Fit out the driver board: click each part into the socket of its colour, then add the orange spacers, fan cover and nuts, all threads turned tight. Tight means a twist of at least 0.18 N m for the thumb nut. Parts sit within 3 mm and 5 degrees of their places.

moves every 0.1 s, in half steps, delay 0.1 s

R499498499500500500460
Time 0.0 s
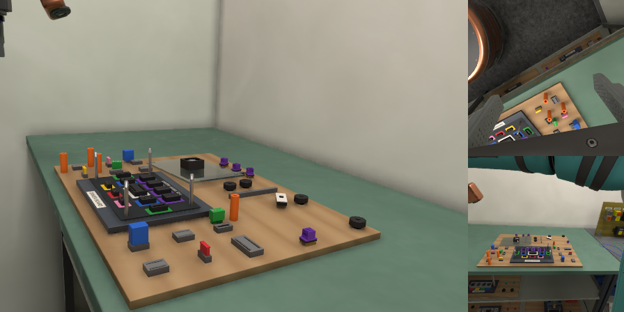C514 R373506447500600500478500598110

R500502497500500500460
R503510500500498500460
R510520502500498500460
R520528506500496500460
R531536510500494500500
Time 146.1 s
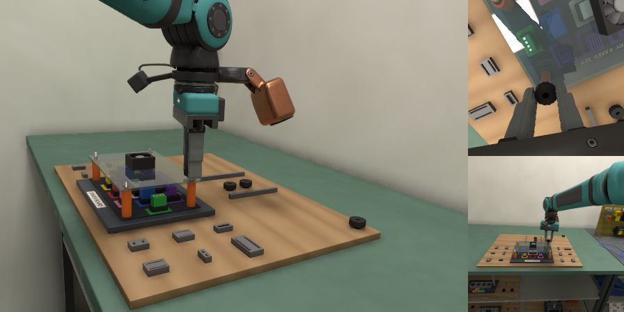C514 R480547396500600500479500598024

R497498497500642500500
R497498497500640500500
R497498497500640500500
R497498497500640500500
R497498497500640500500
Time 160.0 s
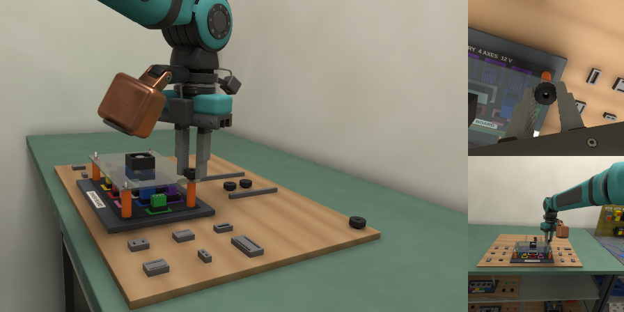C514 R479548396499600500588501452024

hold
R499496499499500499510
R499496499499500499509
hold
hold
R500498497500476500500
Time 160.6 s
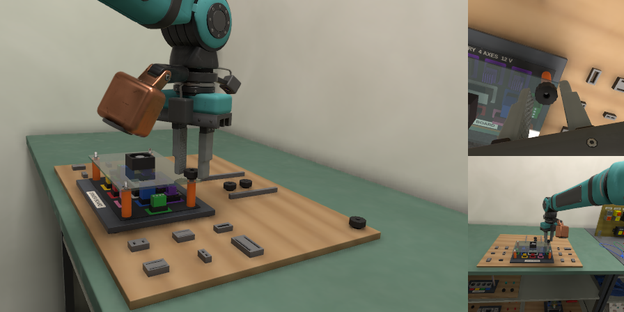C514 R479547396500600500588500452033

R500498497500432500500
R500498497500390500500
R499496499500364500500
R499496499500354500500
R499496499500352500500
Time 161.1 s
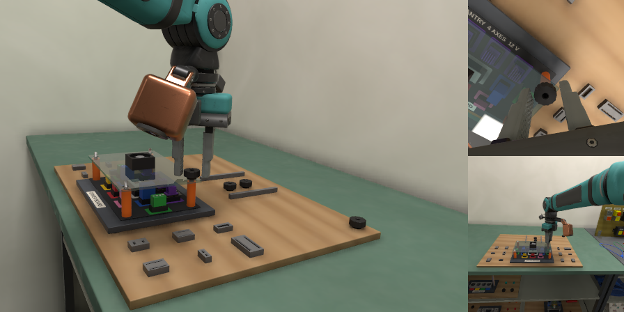C514 R480548396500600499600500497033

R497498497501352499500
R497498497501352499500
R497498497501352499500
R499498499500352500500
R499498499500352500500
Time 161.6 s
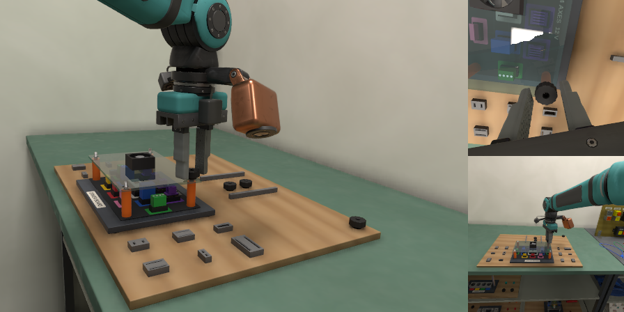C514 R479547396500600500554500584033

R499498499500352500500
R499496499500352500500
R499496499500352500500
R500496497500352500500
R499498496501352501500
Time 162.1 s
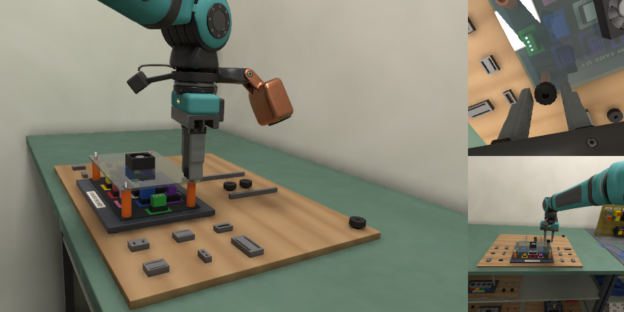C514 R479547396500600499456501590033

R499498496501352501500
R497498497501352501500
R499496499501352501500
R499496499501354501500
R499496499500354500500
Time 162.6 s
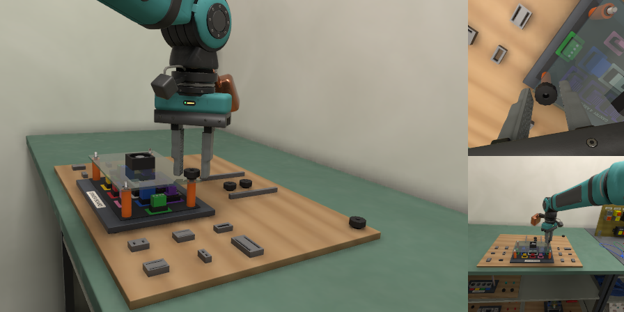C514 R479548396500600499400500508033

R499498499500352500500
R499498499500376500500
R500498497501420501500
hold
hold
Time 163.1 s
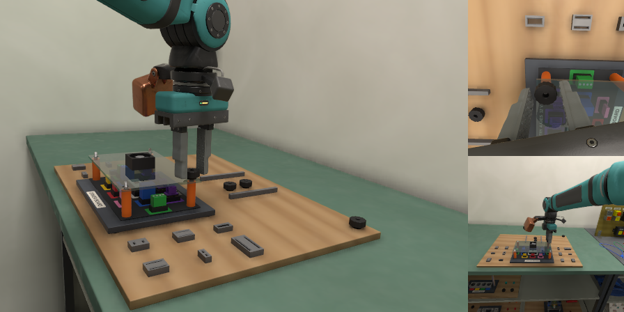C514 R479547396500600500433500426033

R499498499500498500480
hold
hold
hold
R499498499500526500500
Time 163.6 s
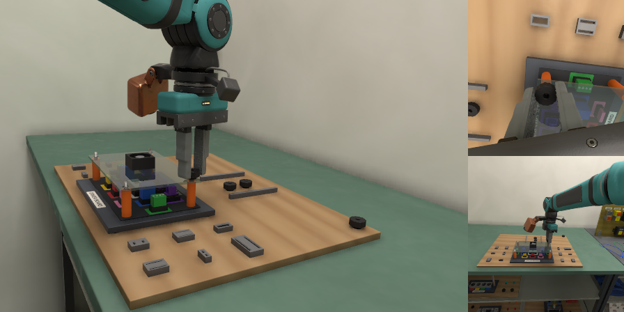C514 R480547396500600500437500423024

R499498499500568500500
R499498499500610500500
R499498499500636500500
R499498499500644500500
R499498499500646500500
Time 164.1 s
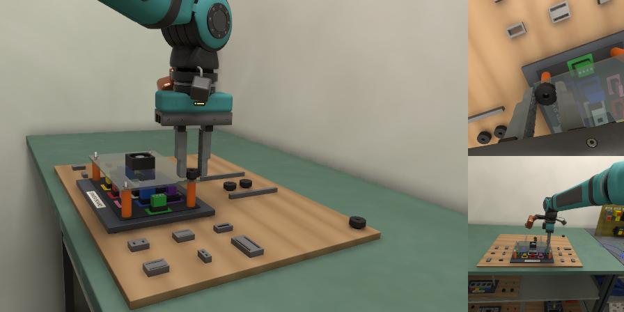C514 R479548396500600500405500470024

R499498499500646500500
R499498499500646500500
R499498499500648500500
R499498499500648500500
R499496499500648500500
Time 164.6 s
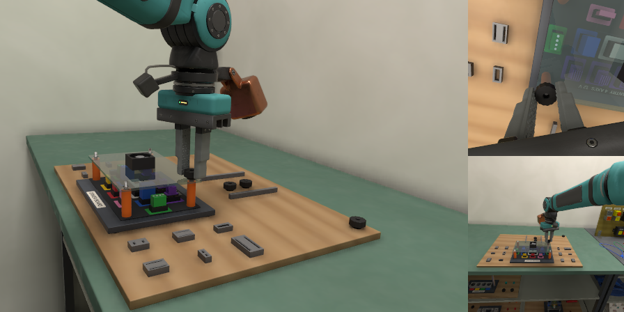C514 R479548396500600500424500565024

R499496499500646500500
R499496499500646500500
R499496499500646500500
R500496497500648500500
R500496497500648500500
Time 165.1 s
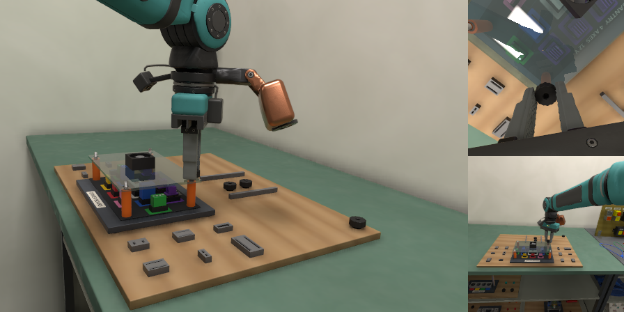C514 R479548396500600500516500599024

R500496497500648500500
R500496497500646500500
R500496497500646500500
R500496497500646500500
R500496497500634500500
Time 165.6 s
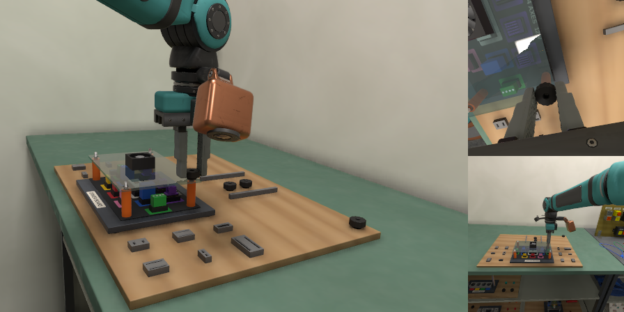C514 R479548396500600500593500538024

R500496497500614500500
R500496497500580500500
R499496496500546500500
hold
R499496496500508500500
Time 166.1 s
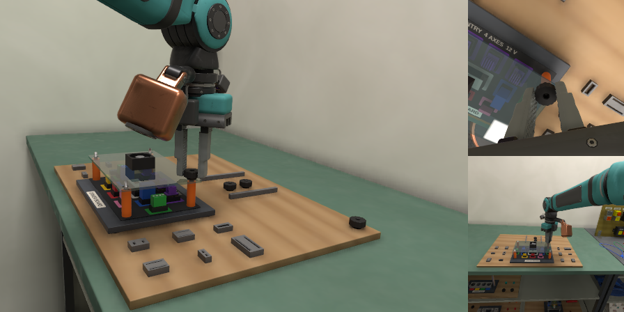C514 R479548396500600500597500476024

hold
hold
R499498499500500500500
hold
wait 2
R499498499500498500511
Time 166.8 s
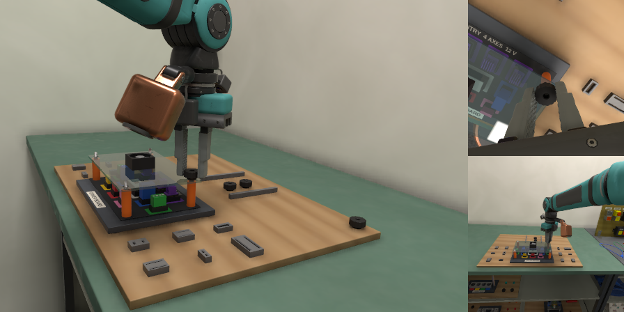C514 R479548396500600500597500474024

hold
R499496499
R499490496500502500500
R499480496
R502472496500500500500
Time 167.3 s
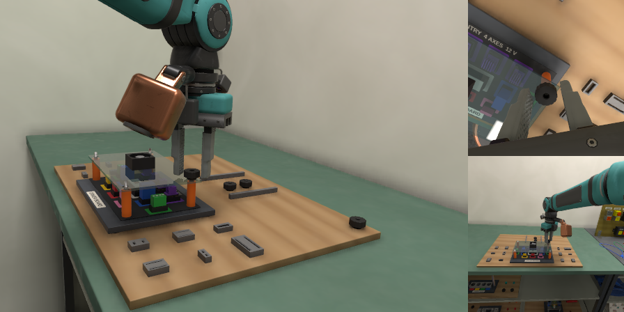C514 R479547396500600500597500474035

R503468497500496500500
R516472496500480500500
R531478496500462500504
R557488494500432500500
R581494491500408500500
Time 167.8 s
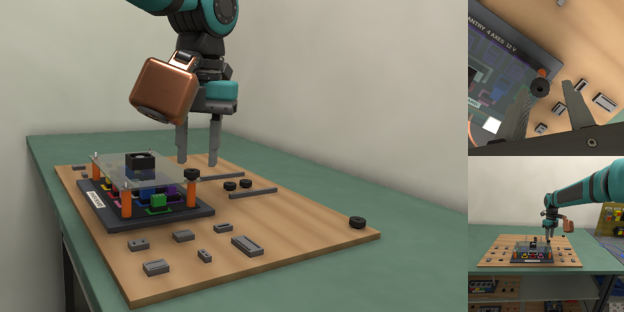C514 R482542395500600500599500486039

R601504489501388499500
R614512488501380499500
R621518487500374497500
R627524487500372497500
R631528486500370497500
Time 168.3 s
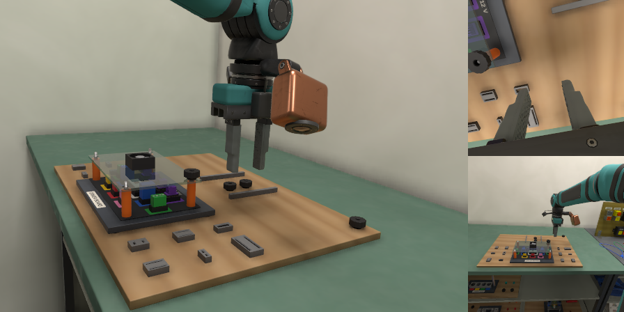C514 R503544394499600500580501559039

R634532486501370499500
R632534484501370499500
R629536487500368497500
R624536487500370497500
R611534488500380497500
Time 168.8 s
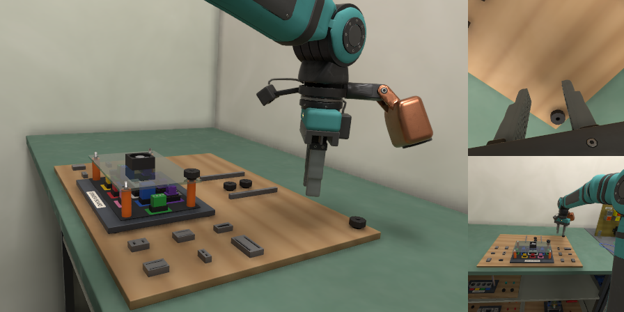C514 R530551391499600500503500600039

R594534490501394499500
R568528492501420499500
R546522493501444499500
R523514495
R510506496
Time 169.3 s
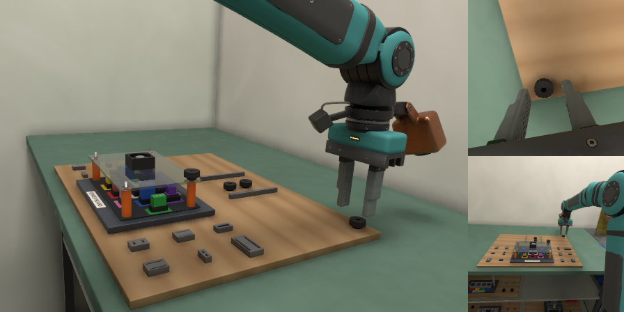C514 R546558390500600500443500582039

R503500497500496500500
hold
hold
hold
R499504499
R499512499
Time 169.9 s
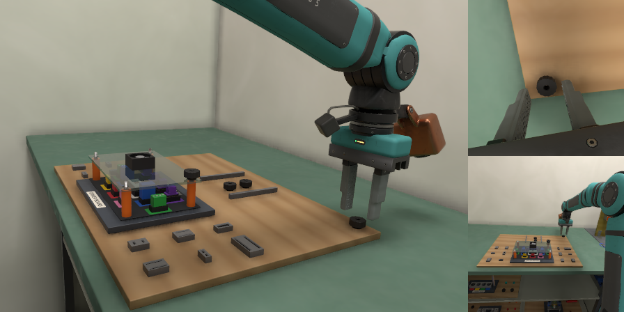C514 R547558390500600500440500580039

R499520499
R499524499
R499520499
R499514499
hold
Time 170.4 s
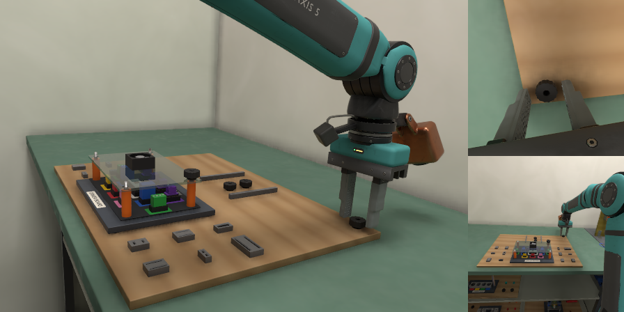C514 R547562390500600500441500580039

hold
hold
R499496499500500500475
hold
hold
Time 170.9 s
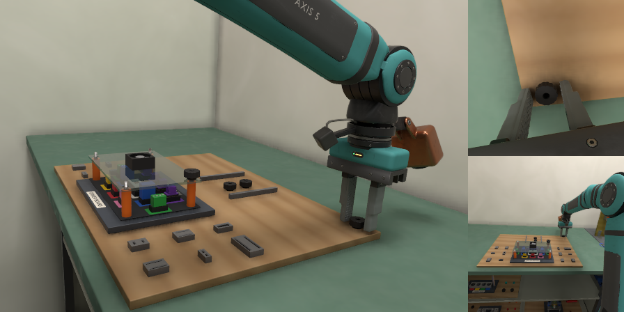C514 R547563390500600500441500580026

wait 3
R499490499
R497482497
R489472497501490499500
R476466495501474499500
R451458494500446500500
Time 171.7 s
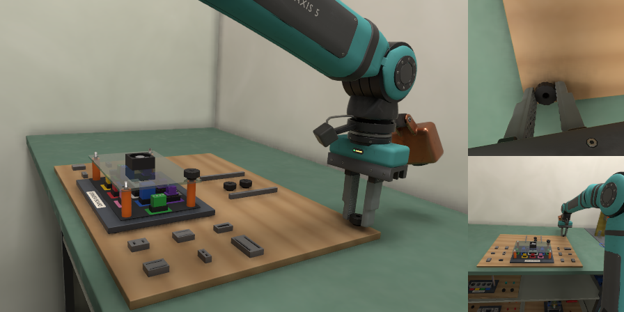C514 R546561390500600500440500580025

R425454493500420500500
R396450490500392500500
R375450488500374500500
R360448487500362500500
R356448485499358501500
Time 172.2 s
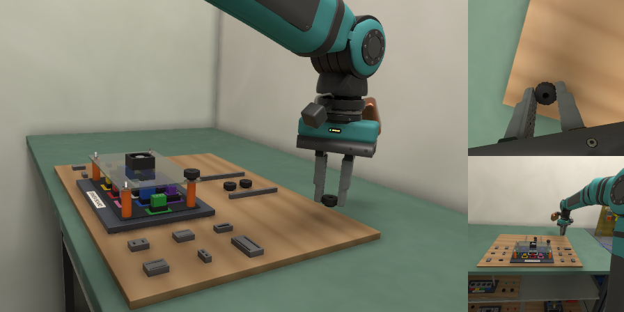C514 R532553389501600500407501536025

R353452485500356503500
R353456485500356503500
R351462485500356503500
R351466485499356501500
R351474485499356501500
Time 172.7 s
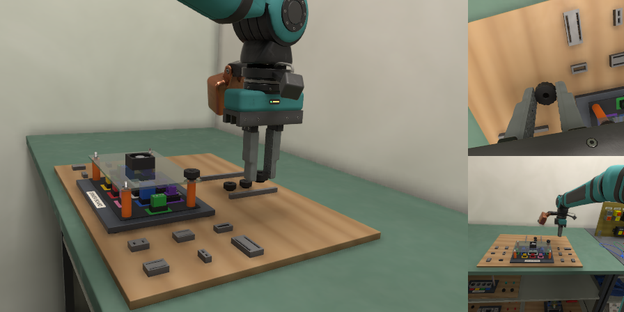C514 R503544386501600500419501441025

R353482485499356501500
R353492485500356503500
R356500485500358503500
R369506487500368503500
R387510490499382501500
